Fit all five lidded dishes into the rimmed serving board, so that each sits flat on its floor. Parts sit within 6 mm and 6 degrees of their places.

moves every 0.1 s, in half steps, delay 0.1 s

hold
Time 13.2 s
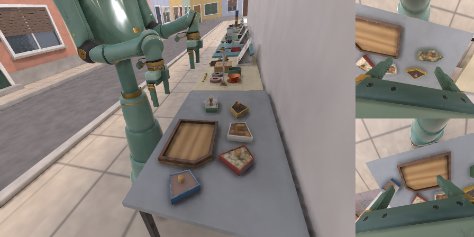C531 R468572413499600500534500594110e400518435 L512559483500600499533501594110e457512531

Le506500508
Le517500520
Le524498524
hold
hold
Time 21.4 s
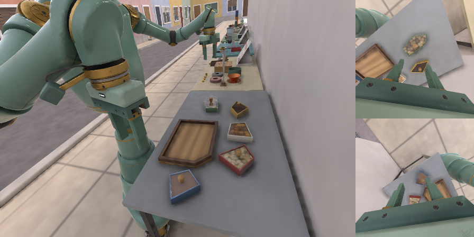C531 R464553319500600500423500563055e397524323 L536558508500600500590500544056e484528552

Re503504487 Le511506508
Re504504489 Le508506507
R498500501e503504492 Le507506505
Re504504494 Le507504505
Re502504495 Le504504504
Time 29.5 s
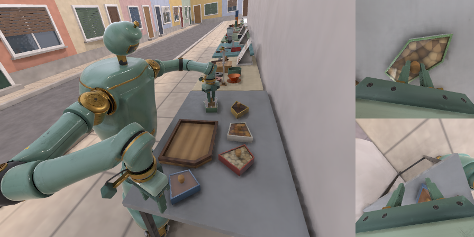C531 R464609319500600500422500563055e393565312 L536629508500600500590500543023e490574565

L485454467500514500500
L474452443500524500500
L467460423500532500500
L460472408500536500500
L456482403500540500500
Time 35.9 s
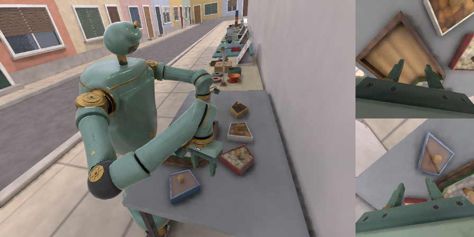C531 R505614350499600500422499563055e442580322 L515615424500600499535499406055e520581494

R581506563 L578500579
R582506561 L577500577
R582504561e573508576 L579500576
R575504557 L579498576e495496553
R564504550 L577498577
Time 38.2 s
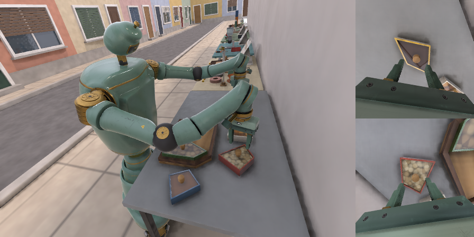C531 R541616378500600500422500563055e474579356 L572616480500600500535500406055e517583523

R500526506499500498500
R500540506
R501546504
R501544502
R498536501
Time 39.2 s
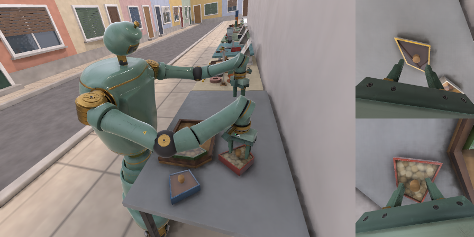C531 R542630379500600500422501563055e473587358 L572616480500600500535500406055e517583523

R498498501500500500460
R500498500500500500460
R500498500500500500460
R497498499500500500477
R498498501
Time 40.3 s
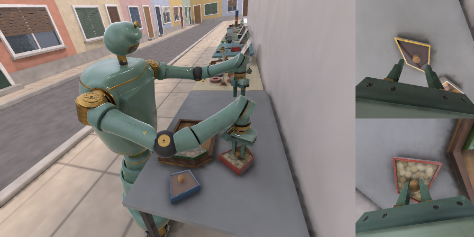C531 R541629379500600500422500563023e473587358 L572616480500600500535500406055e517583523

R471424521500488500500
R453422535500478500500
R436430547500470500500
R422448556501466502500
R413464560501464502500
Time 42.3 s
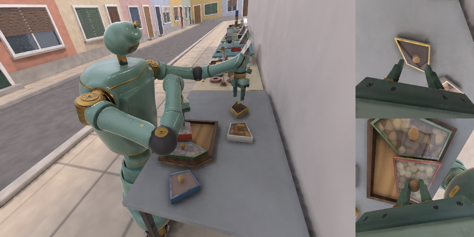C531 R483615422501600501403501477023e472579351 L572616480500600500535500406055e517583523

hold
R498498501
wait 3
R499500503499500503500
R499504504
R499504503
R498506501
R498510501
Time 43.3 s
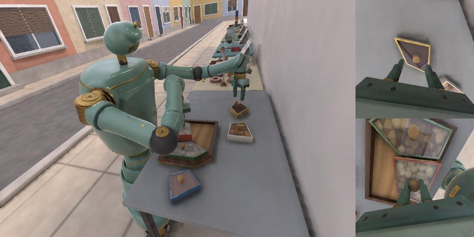C531 R483616422500600500403500477023e472579352 L572616480500600500535500406055e517583523

R498514501
R500520500
R497528499e490536501
R492526496
R487520494
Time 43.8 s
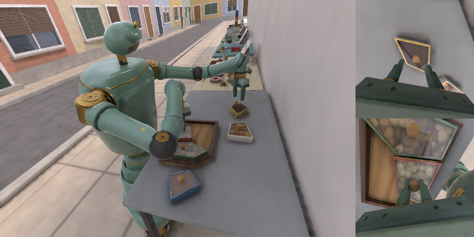C531 R483622422500600500403500477023e471585352 L572616480500600500535500406055e517583523

R490514495
R495510498
R498504501
hold
hold
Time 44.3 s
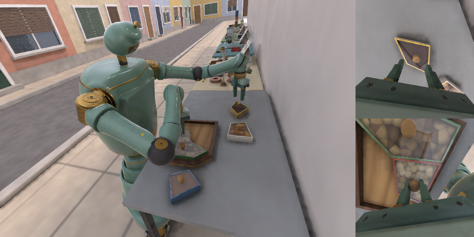C531 R481626421501600500403501477023e469589351 L572616480500600500535500406055e517583523

R500502500501500502532
hold
hold
hold
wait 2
R498490501
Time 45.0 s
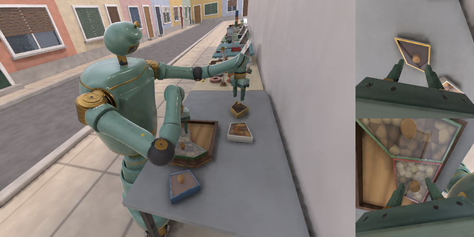C531 R481626421500600501403500477055e468590351 L572616480500600500535500406055e517583523

R498472501
R498450494
R495434480
R493434454e488444460
R490448423e462462433
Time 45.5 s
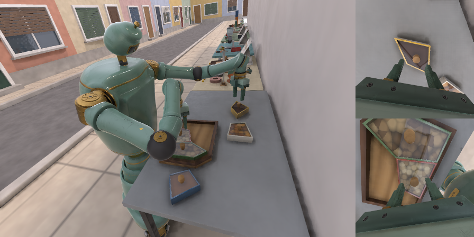C531 R481614418500600501403500477055e469577346 L572616480500600500535500406055e517583523

R489466400e437474416
R486478391e420472409
R485486389
R485494389
R486498391
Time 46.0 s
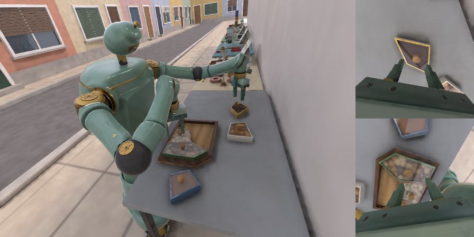C531 R478607394500600501403501477055e453572328 L572616480500600500535500406055e517583523

R486500391
R486500386e397508457
R485500389e402508468
R485500395
R488500409
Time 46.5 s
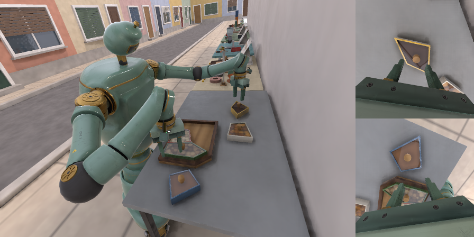C531 R475607361500600501403500477055e421573313 L572616480500600500535500406055e517583523

R492500427
R493502449
R496500470
R497500486
hold
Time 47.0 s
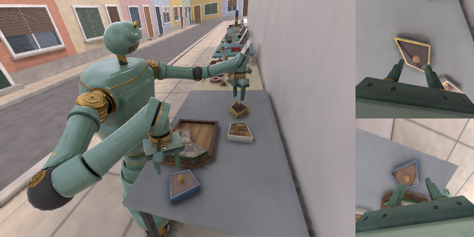C531 R473607347500600501403500477055e413572312 L572616480500600500535500406055e517583523

hold
hold
L501512497
L502526495
L502536495
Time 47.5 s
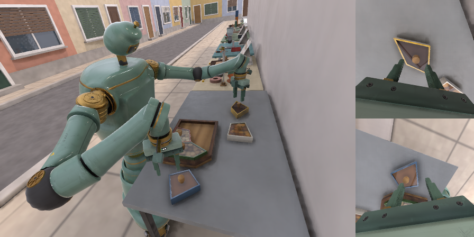C531 R473607346500600500403500477055e412572312 L573619479500600500535500406055e517585522

L501540497
L500540500
L500532500500500500500
L500522500
L498512501
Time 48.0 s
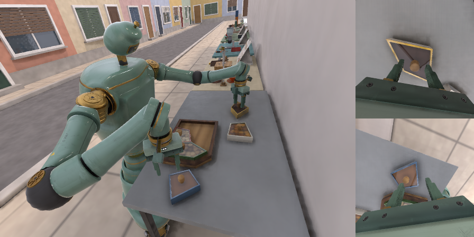C531 R473607346500600500403500477055e412572312 L573628479500600500535500406055e516589520

L498504501
hold
hold
L500498500500500500460
L498498501500500500460
L498498501500500500463
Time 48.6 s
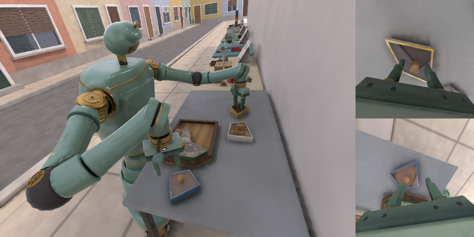C531 R473607346500600500403500477055e412572312 L573629479500600500535500406038e515590520

hold
hold
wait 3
L497482499
L494464494500498500500
R498498501 L481448481500494500500
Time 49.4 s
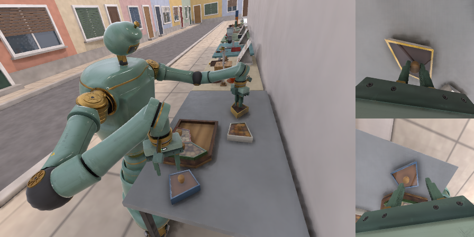C531 R473607346500600500403500477055e412572312 L573627478500600500535500406023e515590520

L465440466500490500500
L449446450500488500500
L436458437500484500500
L430470431500482500500
L428480427499482503500
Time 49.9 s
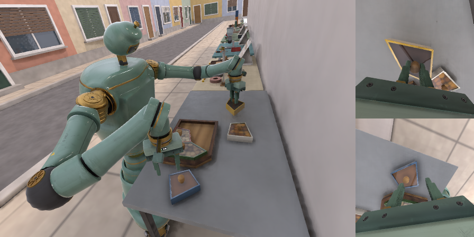C531 R473607346500600500403500477055e412572312 L559614465501600500548500412023e518580522

L426488426499482503500e508488474
L426492426500482500500
L423496425500482500500
L423496425498482501500
L426498426498482501500
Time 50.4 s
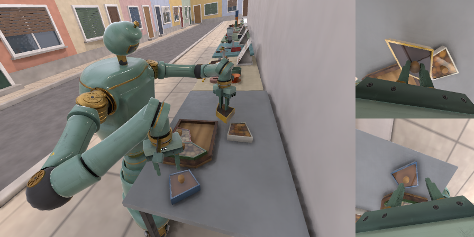C531 R473607346500600500403500477055e412572312 L541613447501600500561500420023e520577515

L426496426500482500500e506490445
L426496426500482500500
L426498426498482501500
L427498428498482501500
L427498428500482500500
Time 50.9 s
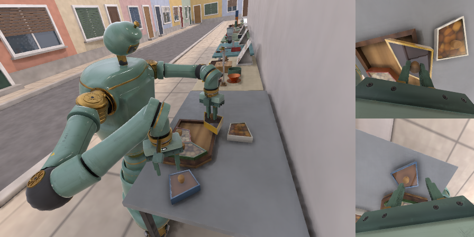C531 R473607346500600500403500477055e412572312 L521613427500600500574500432023e522574500

L434498436500484500500
L444500447498486501500e489498444
L459500461498490501500
L471500472498494501500
L481500481500496500500
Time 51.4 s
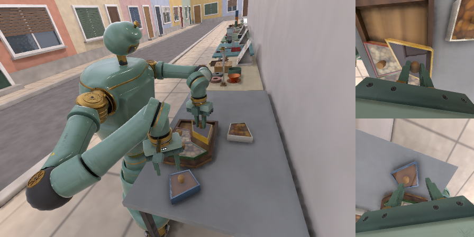C531 R473607346500600500403500477055e412572312 L506614412500600500582500442023e520571484

L490500491500498500500
L495498498
hold
hold
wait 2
L502502499
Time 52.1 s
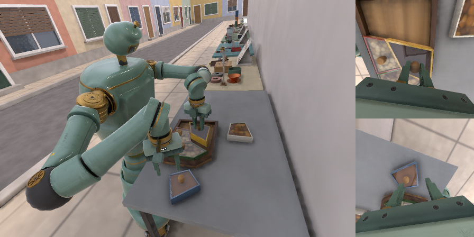C531 R473607346500600500403500477055e412572312 L504614410500600500582500443023e519571481

L504506499
L501506497
L498506501
L498510501
L498516501
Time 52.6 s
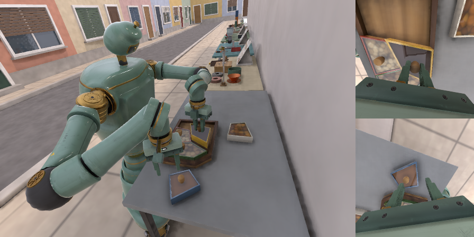C531 R473607346500600500403500477055e412572312 L505616410500600500582500443023e519572481

L498524501
L500528500
L499526492
L497520486500498500500
L496514489
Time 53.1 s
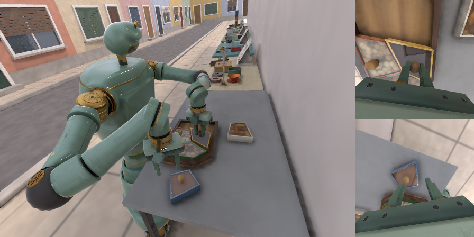C531 R473607346500600500403500477055e412572312 L505624408500600500583500444023e517578480

L499510496
hold
hold
hold
L498502501500500500532
hold
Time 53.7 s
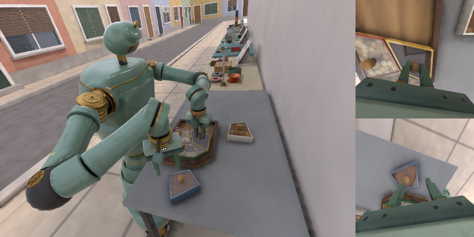C531 R473607346500600500403500477055e412572312 L504625408500600500583500444023e517579479

hold
hold
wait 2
R506508506499508498500 L500482500
R513520513499516498500 L501462502e506478498
R520532521500522500500 L509442508e510462503
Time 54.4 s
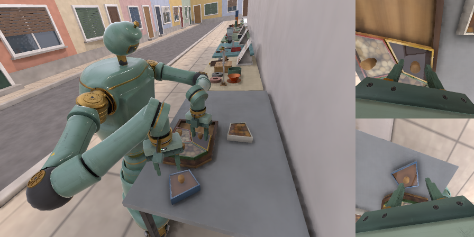C531 R474609347500600500402500481055e414573312 L504623408500600500583500444055e517577479

R526536527500528500500 L520432516e513452514
R526530527500530500500 L546438535
R520518521500524500500 L567456553
R516510516499518498500 L579470564
R510504511499512498500 L583480564
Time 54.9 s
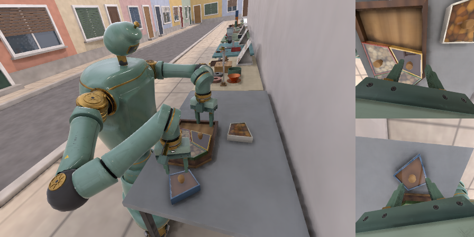C531 R480616353500600500400500503055e421577314 L514609415500600499583500444055e521569486

R504500505500506500500 L583490564
L583496564e503510552
L584498566e501514546
L582498567e500512542
L582500565
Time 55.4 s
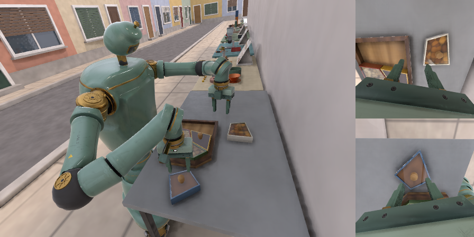C531 R481617354500600500400500509055e422578314 L537606432500600499583500444055e522569502

L581500563
L575500557
L561500549
L543498534
L529498522
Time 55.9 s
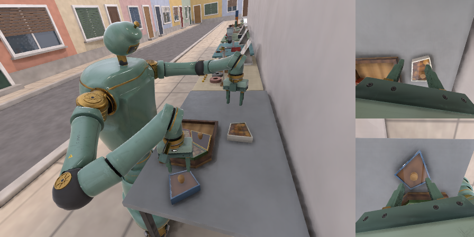C531 R481617354500600500400500509055e422578314 L557607448499600500583500444055e522571509

L515498512
hold
hold
hold
R499512498
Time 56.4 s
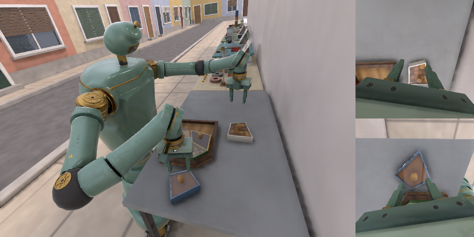C531 R481617354500600500400500509055e422578314 L561606451500600500583500444055e522571509

R501526497
R501538497
R502542499
R500540500e492532507
R500532500
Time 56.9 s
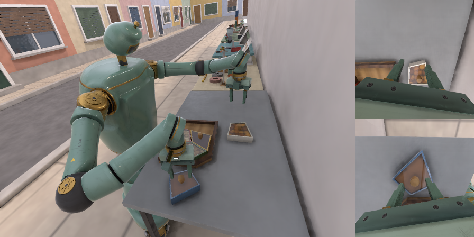C531 R482625354500600500400500509055e421582315 L561606451500600500583500444055e522571509

R499522498
R498512501
R498506501
hold
hold
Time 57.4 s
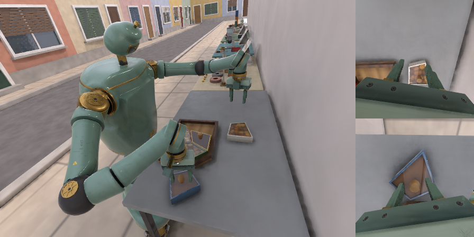C531 R481630353500600500400500509055e420586316 L561606451500600500583500444055e522571509

R498498501500500500460
R498498501500500500460
R500498500500500500460
hold
hold
hold
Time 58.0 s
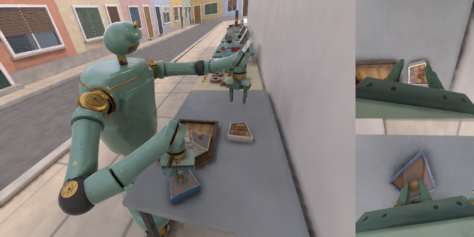C531 R482630353500600500400500509023e420586316 L561606451500600500583500444055e522571509

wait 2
R499480503
R498460507500496500500
R501440515500488500500
R503426527500480500500
R506422549500464500500
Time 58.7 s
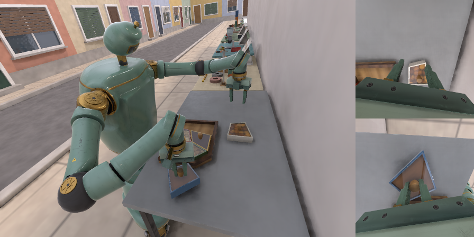C531 R482621356500600500400500503023e422582315 L561606451500600500583500444055e522571509

R508428571500450500500
R510446585500438500500
R511464594500432500500e579470528
R512480595500430500500e580476536
R512490595502430499500e579486545
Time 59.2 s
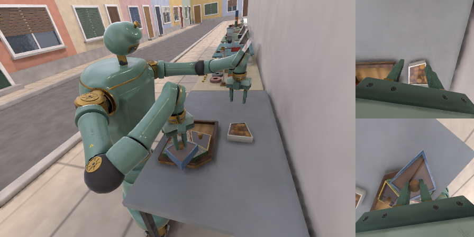C531 R485606379500600499416499446023e445572322 L561606451500600500583500444055e522571509

R512496595502430499500e577494552
R514498595502430499500e575500559
R512498595502430499500e571498564
R512498595502430499500
R512498595502430499500e562502576
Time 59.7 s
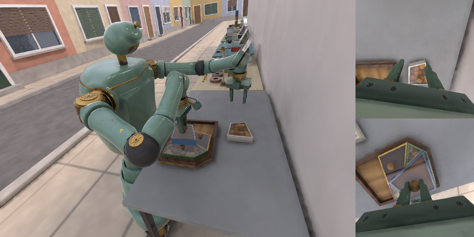C531 R488606402500600500460500408023e461571335 L561606451500600500583500444055e522571509

R512498595502432499500e557502580
R512498595502430499500e552498584
R512498597502430499500e546500586
R512502595502430499500e539510590
R513506593502432499500e530514587
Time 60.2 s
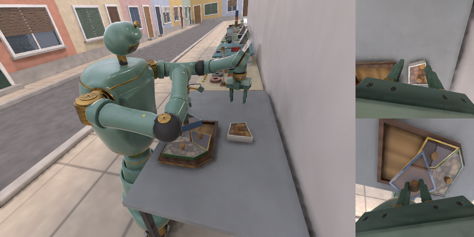C531 R491606430499600499531500405023e478571362 L561607451500600500583500444055e522571509

R512516583502440499500e521522579
R507524570502450499500
R504528547502466499500e503532546
R503526528502480499500e500520523
R501520515502490499500e499514511
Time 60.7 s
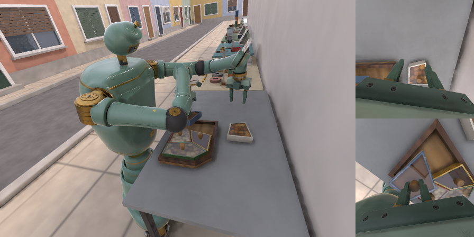C531 R493612446500600499565500424023e481576376 L561606451500600500583500444055e522571509

R500514506502496499500e499512504
R501504502500498500500
hold
hold
R498498501
